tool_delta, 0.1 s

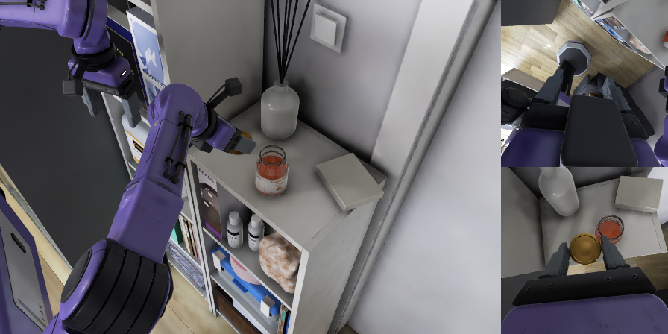R -29 630 614, 46 77 45, 70 0 -71, 60. L -265 559 613, 0 100 0, 93 0 -37, 78. Camera 772, 0 76 65, 100 0 0

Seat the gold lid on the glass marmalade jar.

R513530519491509492490 L500500500
